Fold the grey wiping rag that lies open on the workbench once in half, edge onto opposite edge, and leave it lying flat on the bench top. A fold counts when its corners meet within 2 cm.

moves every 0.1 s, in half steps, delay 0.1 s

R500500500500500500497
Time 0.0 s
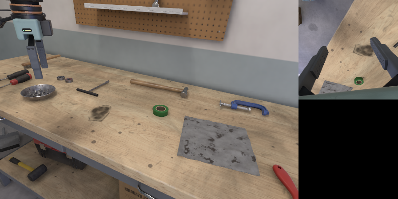C528 R426544368500600500468500595080e396416310

R514502502
R536508506500498497491
R569514515
R600524520501496494494
R620528525501496494500
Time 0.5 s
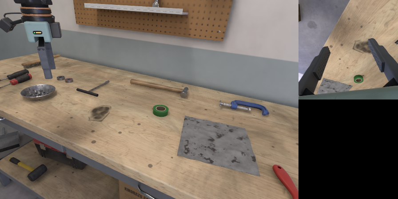C528 R433546370501600500467500594067e399417313

R629532527503496493494
R632532527503496493500
R632534527503496493494
R630534529501496492500
R629534527501494492494
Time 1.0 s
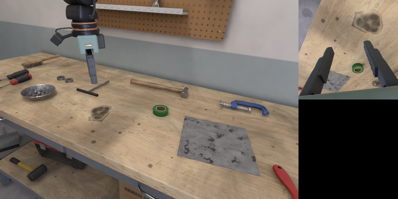C528 R461553376506600501464501593053e413427322

R627536528501494492500
R629538527504494492494
R629540527504496492500
R627540528503496493500
R624540528503496493500
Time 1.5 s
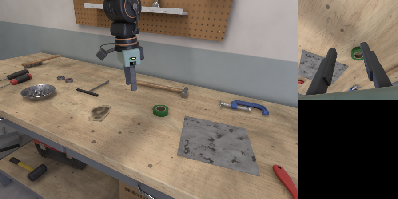C528 R490562382511599503460502592042e429441329

R626544529503496493500
R624546528503496490500
R624550528503496490500
R622554527501494492500
R619558527503494493500
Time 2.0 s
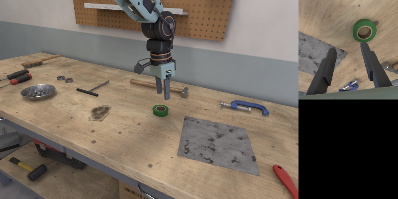C528 R518572388516599505457503590042e445461333

R607562523503496493500
R587562520503496493500
R559556515
R535546512502498496500
R518530505
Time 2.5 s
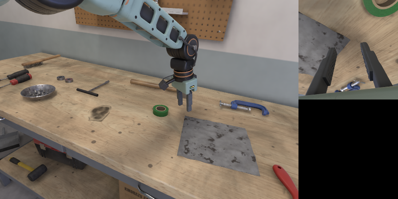C528 R538585392519598506455504589042e457491333

R507516503
R501504502
hold
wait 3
R500500497
R504504495
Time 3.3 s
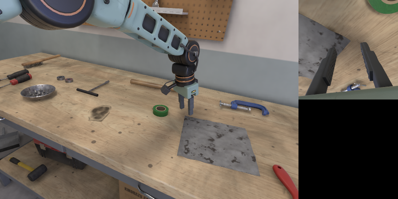C528 R539588393520598506455503589042e459497332

R505506494
R507508493
R507508493
R506508491500498500500
R506508491
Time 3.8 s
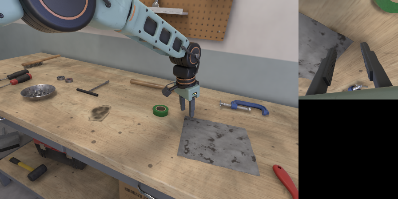C528 R540590391520598506455503589042e459499332

R505508494
R504510495
R500512497
R499514498
R499514498
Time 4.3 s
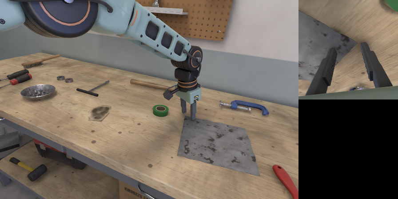C528 R541592390520598507454503589042e460500331

R500514500
R500512500
R500512500
R500498500
hold
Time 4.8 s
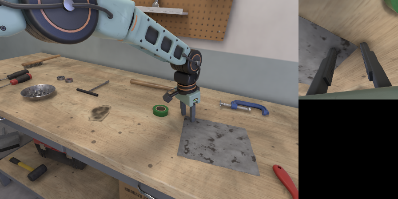C528 R541594390520598507454503589040e460503331

hold
hold
hold
hold
R502502499500500500494
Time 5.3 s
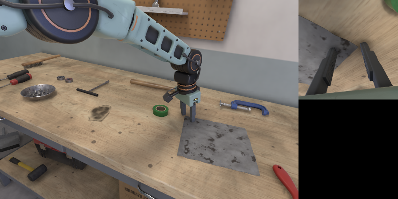C528 R542594390520598507454503589041e460502331

R502506499500502500486
R503508498
R502510499500500500480
R502512499
R501506502500500500490
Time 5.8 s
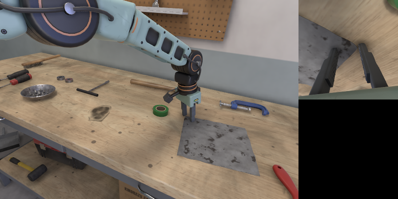C528 R542595390520598507455503589025e461504330

R502506499500500500490
R503506498500500500485
R503508498
R500506500
R498506501
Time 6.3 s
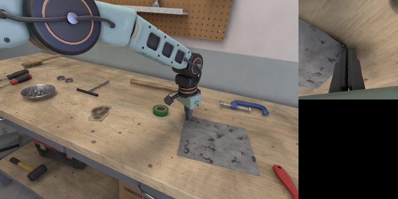C528 R543597390520598507454503589001e461507330

hold
R498504501
R499502498
R500488490503500508500
R500474483508498514500
R503472483508498514500
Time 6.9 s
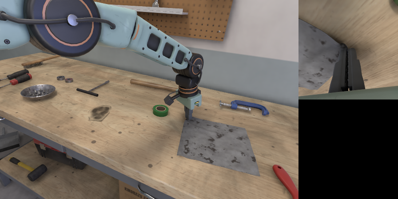C528 R542597389518598507454502589001e461507330

R502480489
hold
hold
hold
hold
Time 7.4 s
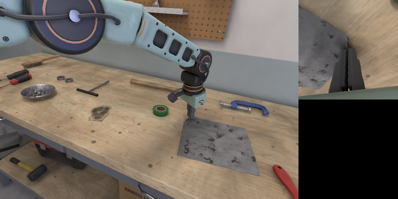C528 R543594388513599510453497588001e464505327

hold
R504490485498508504500
R509480471496516505500
R513474459496522508500
R513472456496522508500
R508478453495522511500
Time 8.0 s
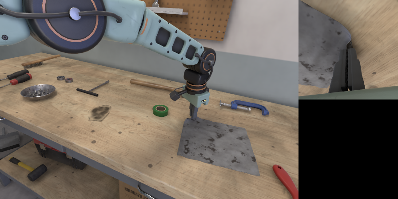C528 R544591384511599508460497592001e465504326

R506482449494522512500
R503486444494524512500
R501486443494524512500
R493486434494528509500
R486488424496532508500
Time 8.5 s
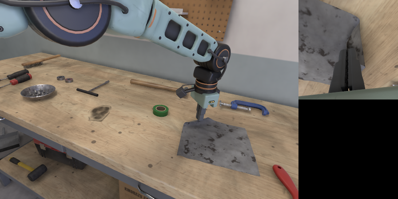C528 R546587373504600502477498597001e468500322

R472486415496536505500
R460482411500540503500
R447480417498544501500
R441480426500546500500
R439486440498546501500
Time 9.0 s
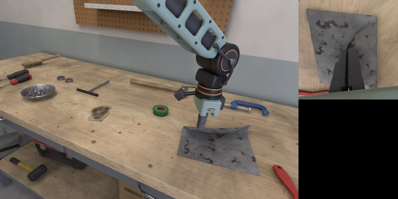C528 R540584355500600500505500600001e466477317

R444492451500544500500
R452496463498544501500
R462498473500546500500
R473500482500538500500
R484500491
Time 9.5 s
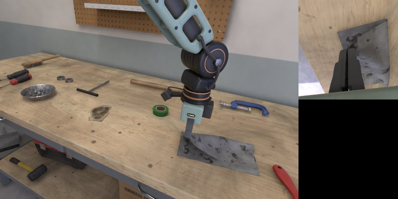C528 R528582344500600500539500592001e460462317

hold
hold
hold
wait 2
R498522497500514500500
R495544493500530500500
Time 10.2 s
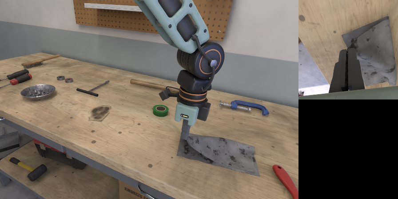C528 R526582343500600500547500588001e459461317

R493560490500540500500
R494558492500542500500
R495544493500538500500
R497532495500530500500
R499516498500518500500
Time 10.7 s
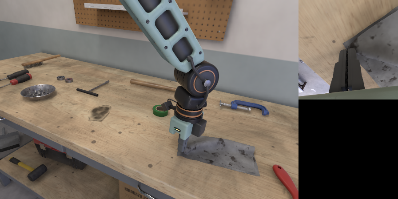C528 R525593342500600500568500573001e460468320

R499508498
hold
hold
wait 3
R500498500500500500515
hold
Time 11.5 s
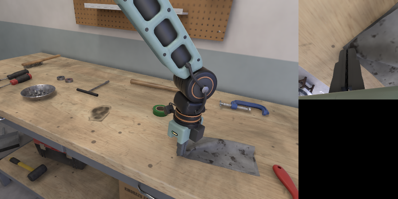C528 R525596342500600500574500567001e460470321

hold
hold
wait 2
R500492500
R500480500
R503458500500506500514
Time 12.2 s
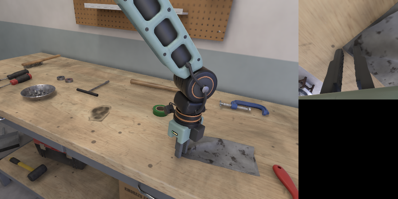C528 R525595342500600500574500567016e460469321

R510436500500516500500
R513434501500520500500
R510456503
hold
hold
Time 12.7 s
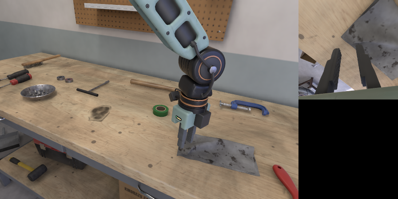C528 R527584342500600500580500560030e457464321

hold
R499500498
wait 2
R517498507500508500505
R539496517500516500516
R568492531500528500500
